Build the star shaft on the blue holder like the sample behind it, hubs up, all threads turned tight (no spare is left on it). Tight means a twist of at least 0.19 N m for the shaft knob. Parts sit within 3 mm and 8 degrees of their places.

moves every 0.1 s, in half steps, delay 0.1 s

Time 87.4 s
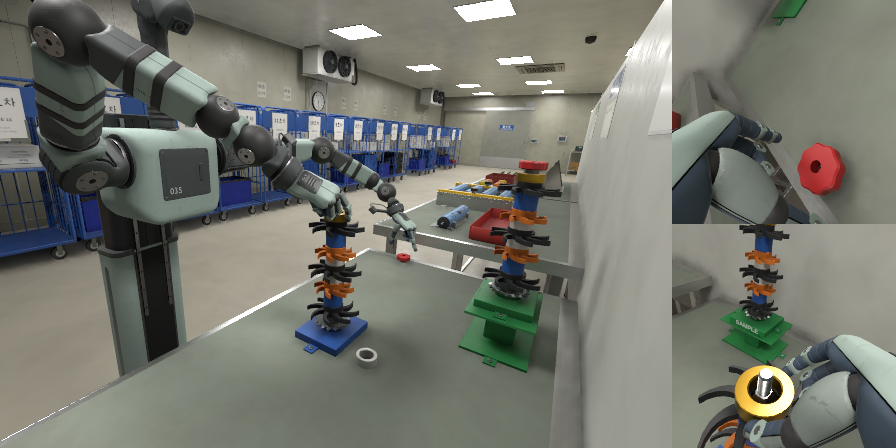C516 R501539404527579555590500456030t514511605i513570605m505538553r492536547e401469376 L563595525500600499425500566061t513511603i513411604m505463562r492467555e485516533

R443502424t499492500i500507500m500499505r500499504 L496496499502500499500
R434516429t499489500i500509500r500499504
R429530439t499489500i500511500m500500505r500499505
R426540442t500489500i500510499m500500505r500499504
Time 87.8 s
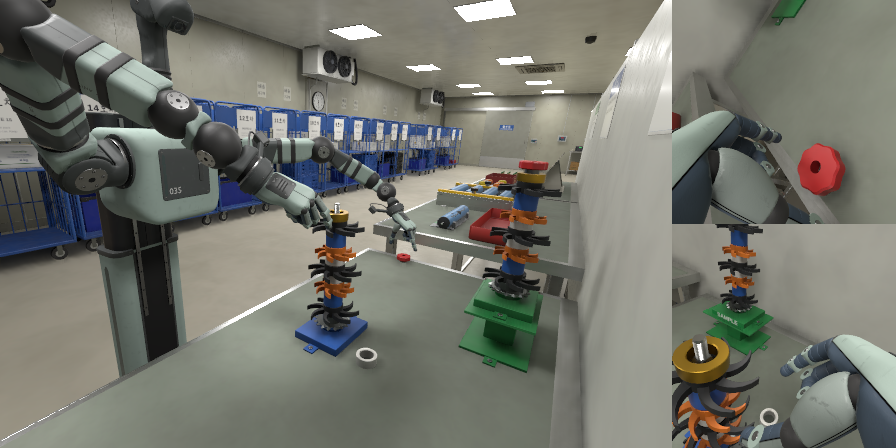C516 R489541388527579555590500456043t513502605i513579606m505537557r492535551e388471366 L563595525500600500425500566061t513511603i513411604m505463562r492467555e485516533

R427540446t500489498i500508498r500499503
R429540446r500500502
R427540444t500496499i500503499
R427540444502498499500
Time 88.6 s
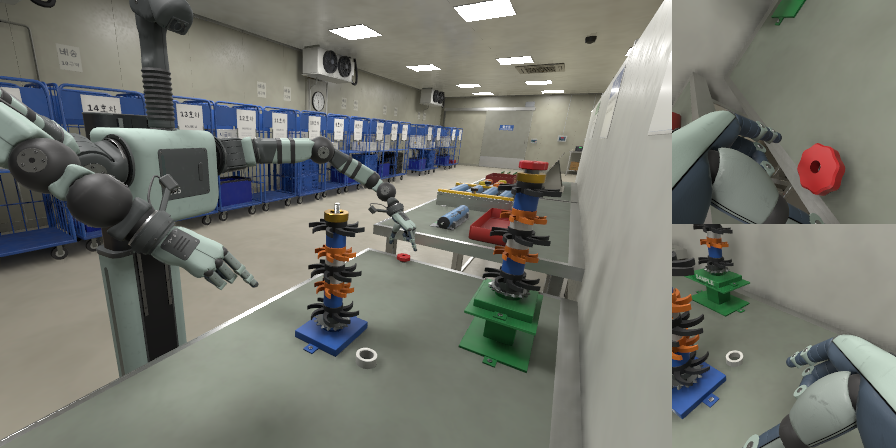C516 R459558365527579555590500456061t513489603i513589604m505537562r492534555e363483353 L563595525500600500425500566061t513511603i513411604m505463562r492467555e485516533

hold
hold
hold
hold
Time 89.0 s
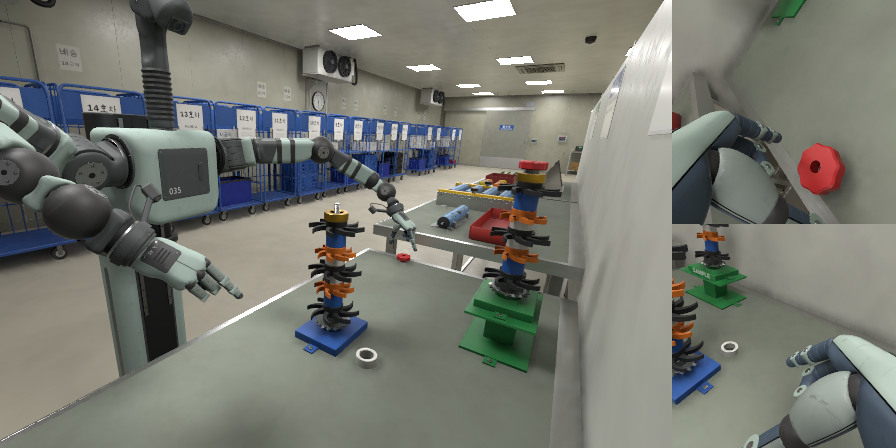C516 R457560363527579555590500457061t513489603i513589604m505537562r492534555e362484353 L563595525500600500425500566061t513511603i513411604m505463562r492467555e485516533

hold
R496498499
hold
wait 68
L498498501499498503500
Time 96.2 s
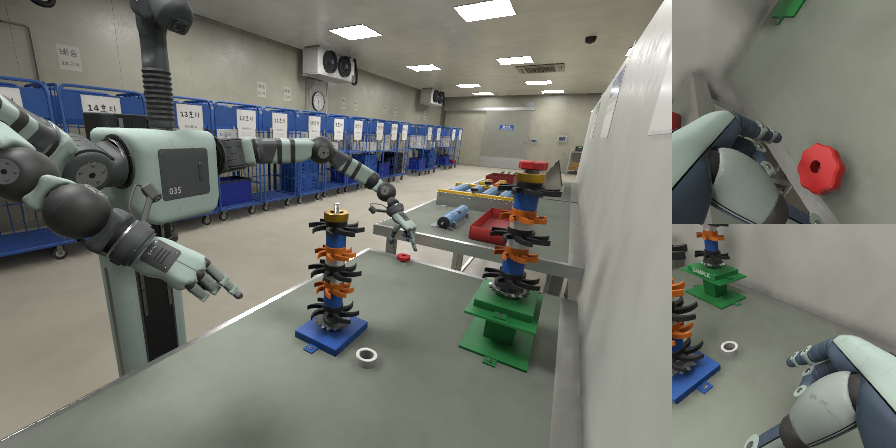C516 R457560363527579555590500456061t513489603i513589604m505537562r492534555e362484353 L563595525500600500425500566061t513511603i513411604m505463562r492467555e485516533

hold
L498500501500500500500
hold
R497498499
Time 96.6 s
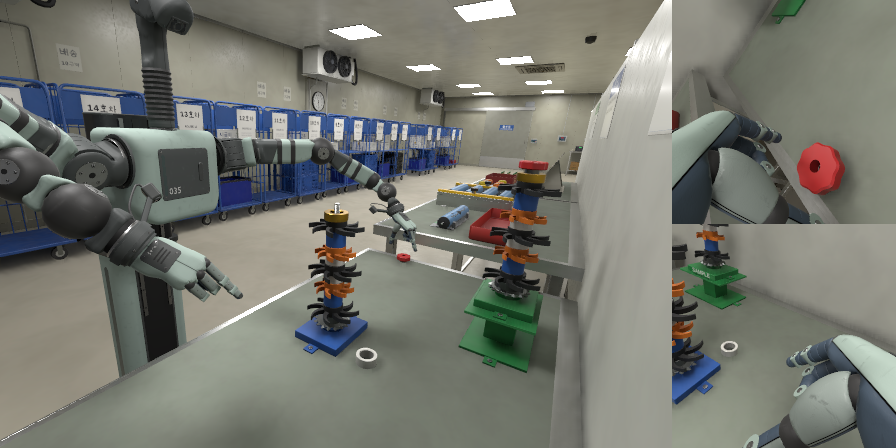C516 R457560363527579555590500456061t513489603i513589604m505537562r492534555e362484353 L563596525499600500424499565061t513511603i513411604m505463562r492467555e485517534

L496496499
hold
hold
hold
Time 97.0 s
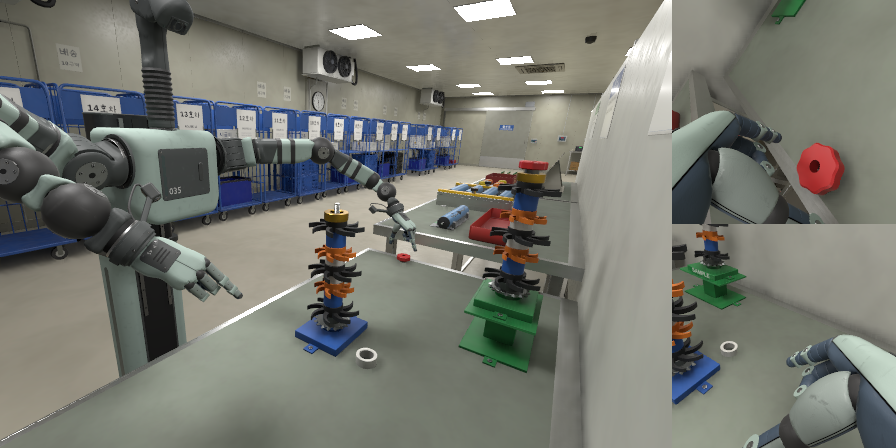C516 R457559362527579555590500456061t513489603i513589604m505537562r492534555e362484353 L563595525499600500424500565061t513511603i513411604m505463562r492467555e485516534

hold
hold
hold
hold
hold
hold
hold
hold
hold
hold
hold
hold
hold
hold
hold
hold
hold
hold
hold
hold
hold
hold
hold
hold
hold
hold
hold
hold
L498498501499500498500
hold
hold
hold
hold
hold
hold
L497498499
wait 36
L496498499502500499500
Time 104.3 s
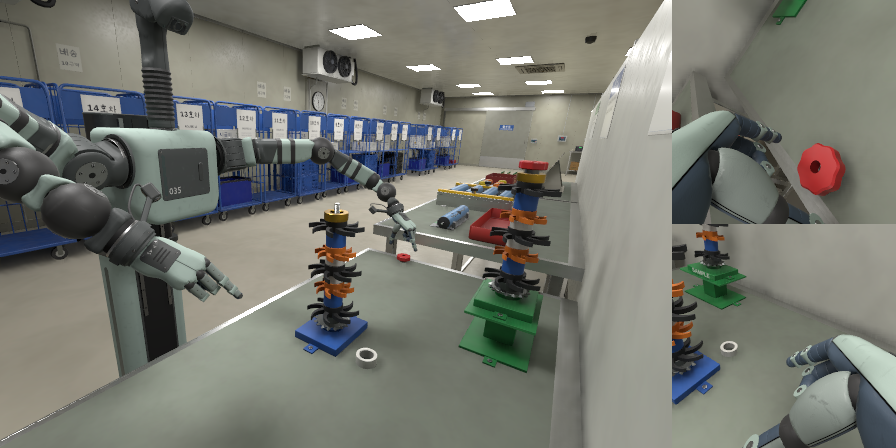C516 R457559362527579555590500456061t513489603i513589604m505537562r492534555e362484353 L563595525500600500424500565061t513511603i513411604m505463562r492467555e485517534

hold
hold
hold
hold
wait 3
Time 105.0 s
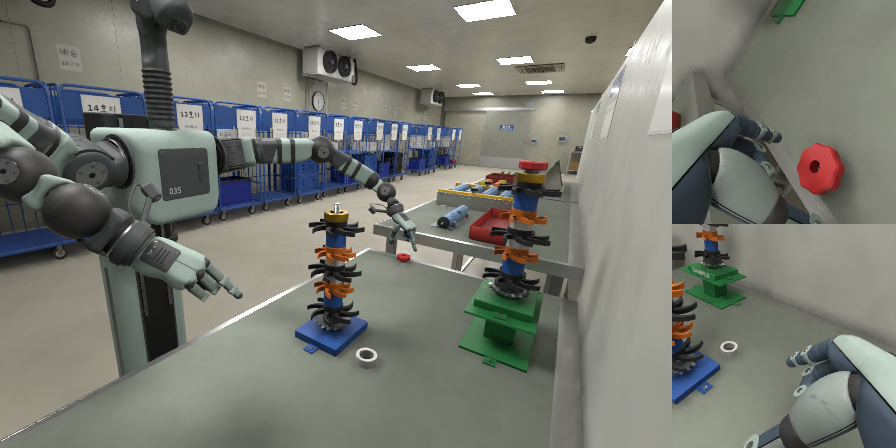C516 R457559362527579555590500456061t513489603i513589604m505537562r492534555e362484353 L563595525500600500424500565061t513511603i513411604m505463562r492467555e486516533

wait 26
L498496501
hold
hold
hold
hold
hold
hold
hold
hold
hold
hold
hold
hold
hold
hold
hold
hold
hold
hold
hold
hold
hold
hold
L497500499498500501500
hold
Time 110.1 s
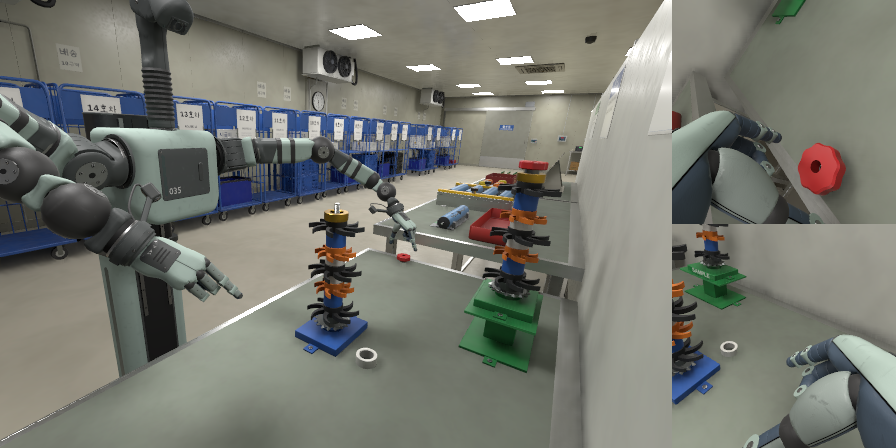C516 R457559362527579555590500456061t513489603i513589604m505537562r492534555e362484353 L563595525500600500424500565061t513511603i513411604m505463562r492467555e485516533

L496498501
hold
hold
hold
hold
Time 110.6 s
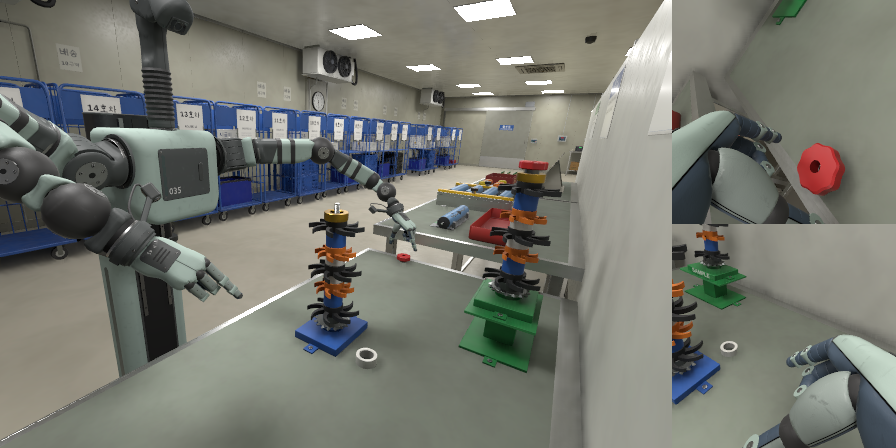C516 R457559362527579555590500456061t513489603i513589604m505537562r492534555e362484353 L563595525500600500424500565061t513511603i513411604m505463562r492467555e485516534

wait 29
L497498499502502499500
hold
hold
hold
hold
hold
hold
hold
hold
hold
hold
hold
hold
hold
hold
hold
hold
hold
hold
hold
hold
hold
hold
L496498501499498498500
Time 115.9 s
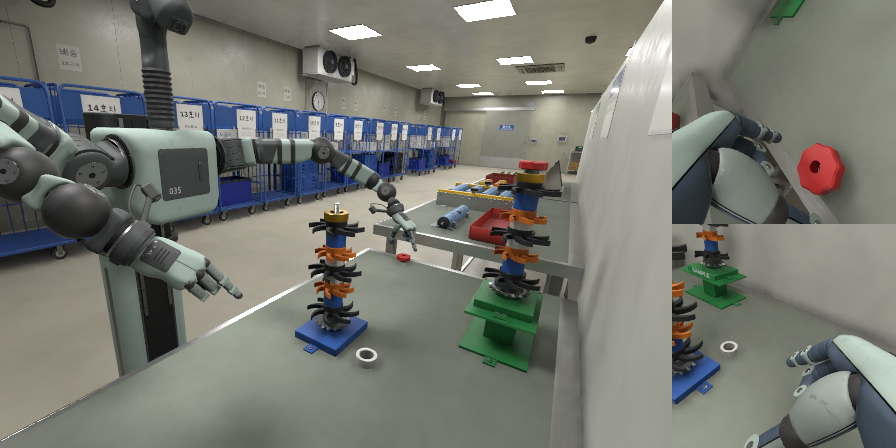C516 R457559362527579555590500456061t513489603i513589604m505537562r492534555e362484353 L563595525500600500425500566061t513511603i513411604m505463562r492467555e485516533

hold
L496498499500500500500
L497498499
hold
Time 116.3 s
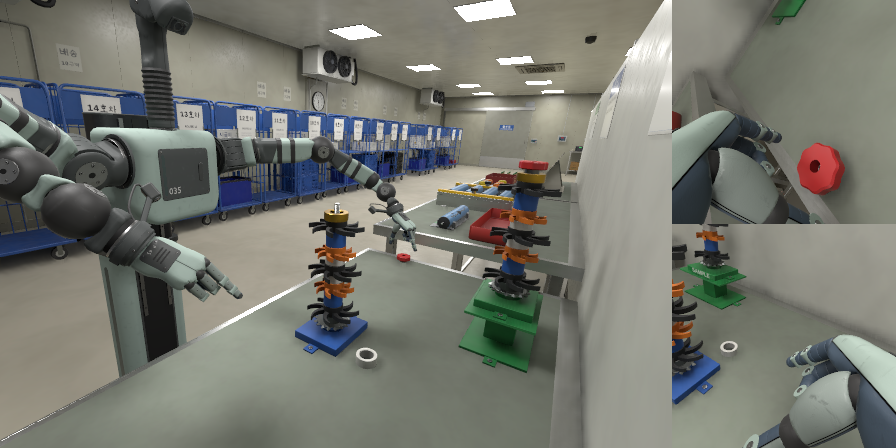C516 R457559362527579555590500456061t513489603i513589604m505537562r492534555e362484353 L563595525500600500424500565061t513511603i513411604m505463562r492467555e485516533

hold
hold
hold
hold
hold
hold
hold
hold
hold
L496498501
hold
hold
hold
hold
hold
hold
hold
hold
hold
hold
hold
hold
hold
L497498499
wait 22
L498498501498500501500
hold
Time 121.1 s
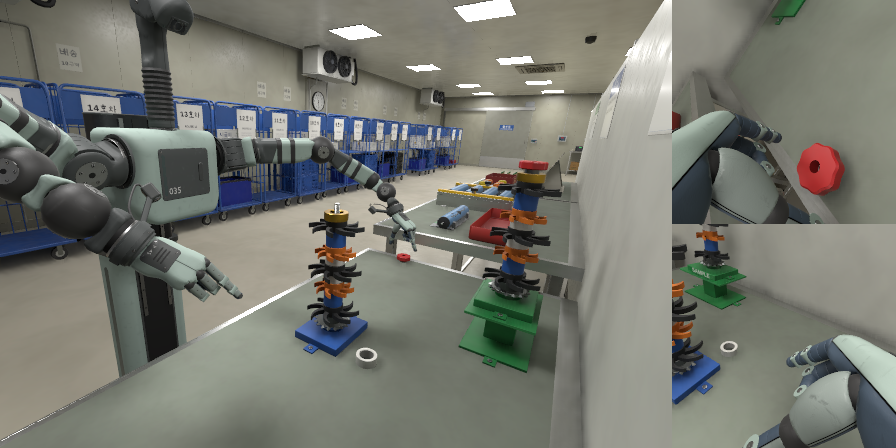C516 R457559362527579555590500456061t513489603i513589604m505537562r492534555e362484353 L563595525500600500424500565061t513511603i513411604m505463562r492467555e485516534

L498498501500500500500
L497496499
hold
hold
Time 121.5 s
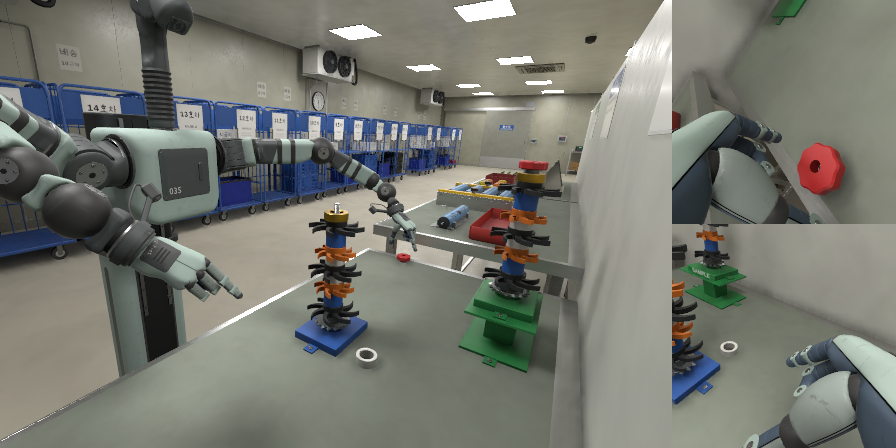C516 R457559362527579555590500456061t513489603i513589604m505537562r492534555e362484353 L563595525500600500424500565061t513511603i513411604m505463562r492467555e485516534

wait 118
L496498501
hold
L496498501502500499500
L497498499
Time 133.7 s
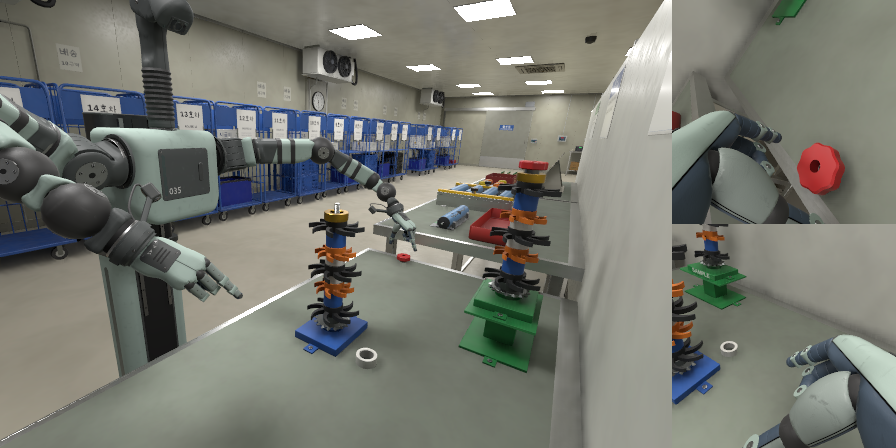C516 R457559363527579555590500456061t513489603i513589604m505537562r492534555e362484353 L563595525500600500424500565061t513511603i513411604m505463562r492467555e485516533

hold
hold
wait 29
L496498501498500501500
hold
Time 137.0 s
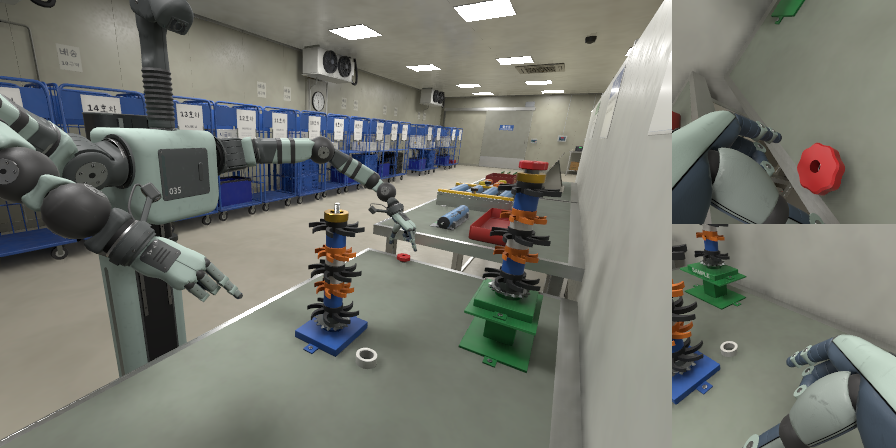C516 R457559362527579555590500456061t513489603i513589604m505537562r492534555e362484353 L563595525500600500424500565061t513511603i513411604m505463562r492467555e485516533

hold
hold
hold
hold
hold
hold
hold
hold
hold
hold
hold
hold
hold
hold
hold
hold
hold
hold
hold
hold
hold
L497498499
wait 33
L497496499
hold
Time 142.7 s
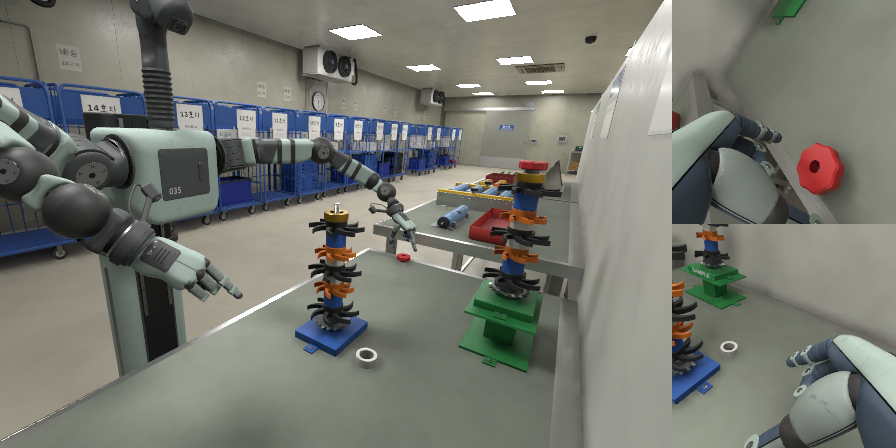C516 R457559362527579555590500456061t513489603i513589604m505537562r492534555e362484353 L563595525500600500424500565061t513511603i513411604m505463562r492467555e485516534

L497498499502500499500
hold
hold
L496498501
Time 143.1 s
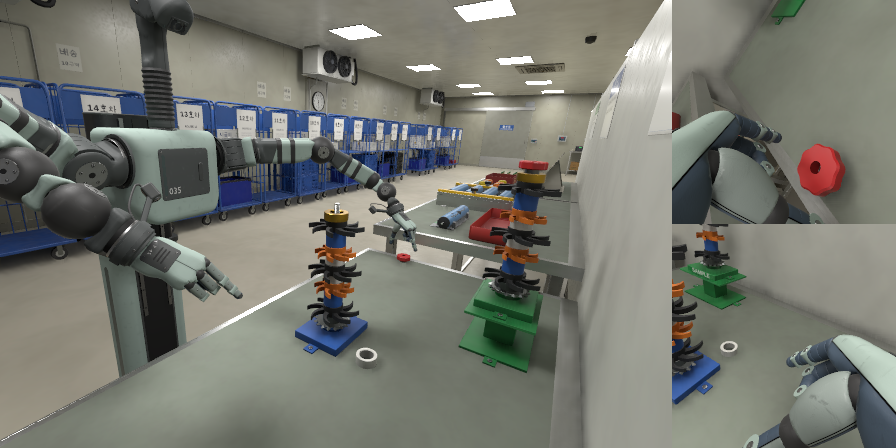C516 R457559362527579555590500456061t513489603i513589604m505537562r492534555e362484353 L563595525500600501424500565061t513511603i513411604m505463562r492467555e486516533

hold
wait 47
L498498501498500501500
hold
hold
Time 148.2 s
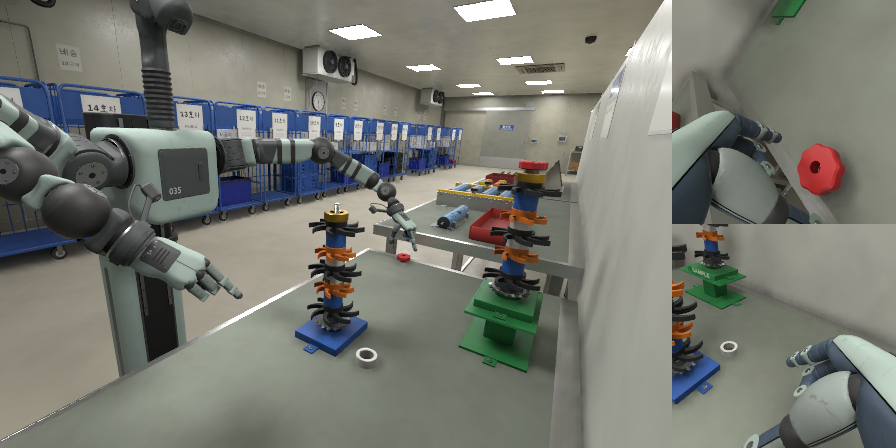C516 R457559362527579555590500456061t513489603i513589604m505537562r492534555e362484353 L563595525499600500424500565061t513511603i513411604m505463562r492467555e485517534

hold
hold
hold
hold
hold
hold
hold
hold
hold
L496498501
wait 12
L497498499
L497498499499500498500
hold
hold
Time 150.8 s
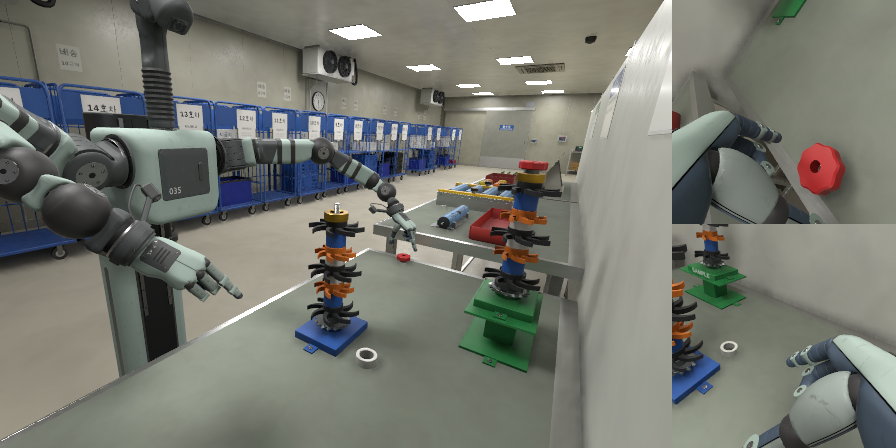C516 R457559362527579555590500456061t513489603i513589604m505537562r492534555e362484353 L563595525500600499424501565061t513511603i513411604m505463562r492467555e485517534

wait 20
L496498501502500499500
hold
L497498499
hold
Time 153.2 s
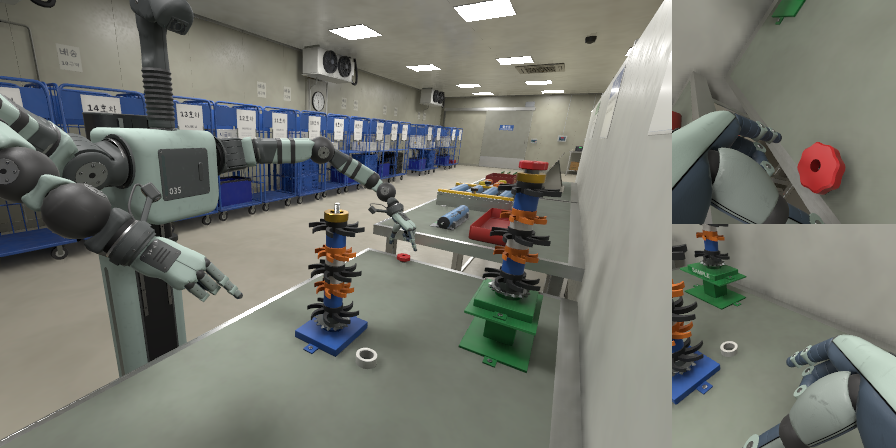C516 R457559362527579555590500456061t513489603i513589604m505537562r492534555e362484353 L563595525500600500424500565061t513511603i513411604m505463562r492467555e485516533

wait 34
L496498499
hold
hold
hold
hold
hold
hold
hold
hold
L498496501498500501500
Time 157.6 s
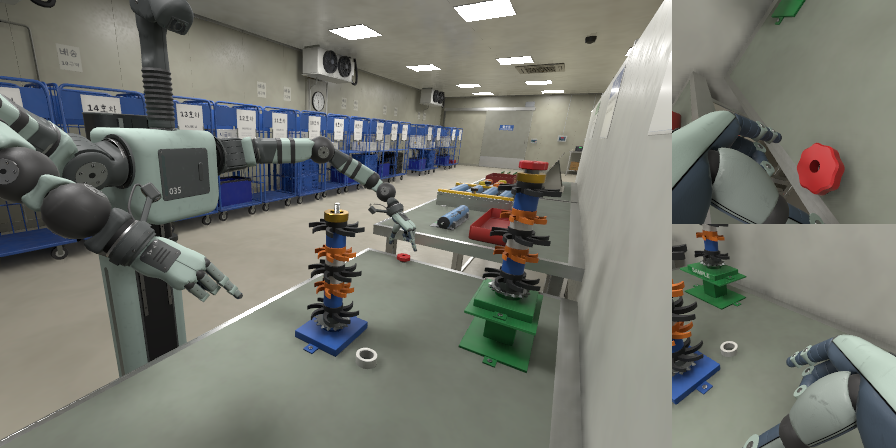C516 R457559362527579555590500456061t513489603i513589604m505537562r492534555e362484353 L563595525500600500424500565061t513511603i513411604m505463562r492467555e485516533

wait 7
L497498499
hold
hold
hold
hold
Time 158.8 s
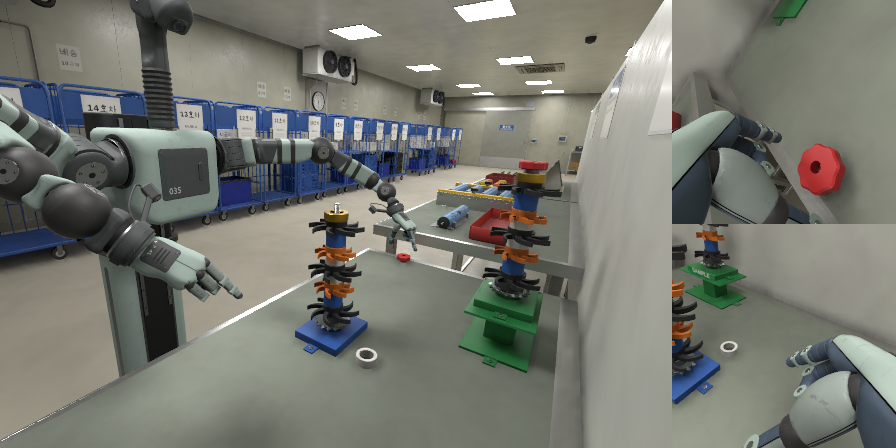C516 R457559362527579555590500456061t513489603i513589604m505537562r492534555e362484353 L563595525500600499424500565061t513511603i513411604m505463562r492467555e485516534

hold
L496498499
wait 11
L498498501
hold
hold
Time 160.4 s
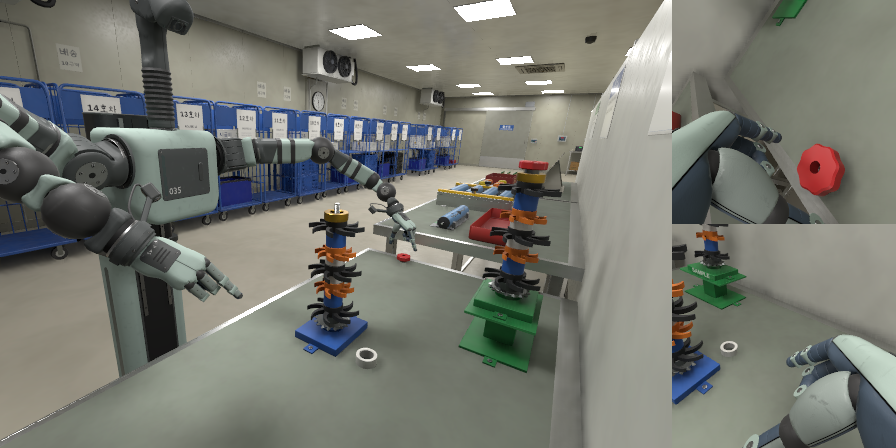C516 R457559362527579555590500456061t513489603i513589604m505537562r492534555e362484353 L563595525500600499424500565061t513511603i513411604m505463562r492467555e485516534

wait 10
L496498499502500499500
hold
L497498499
hold
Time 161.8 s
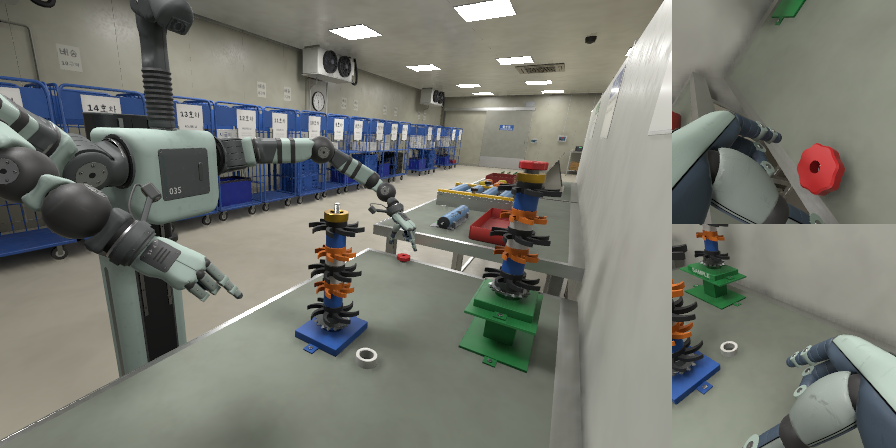C516 R457559362527579555590500456061t513489603i513589604m505537562r492534555e362484353 L563595525500600500424500566061t513511603i513411604m505463562r492467555e485516533

hold
hold
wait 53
L496498501499498503500
hold
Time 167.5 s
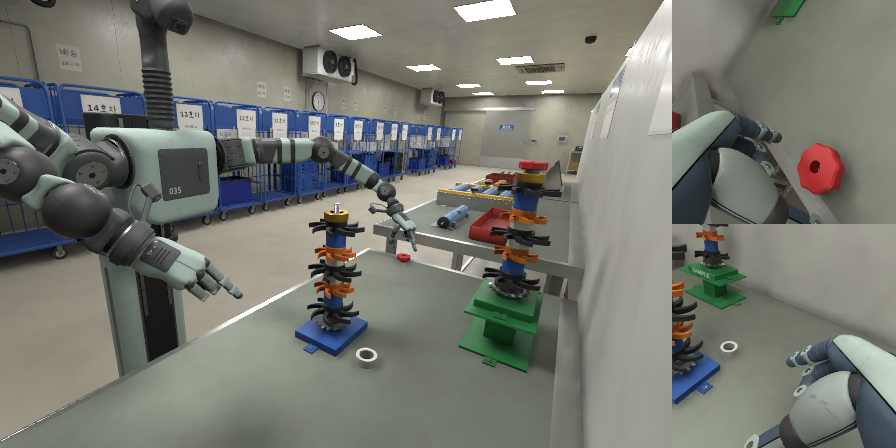C516 R457559362527579555590500456061t513489603i513589604m505537562r492534555e362484353 L563595525500600500424500565061t513511603i513411604m505463562r492467555e485516533

L498500501500500500500
hold
L497498499
hold
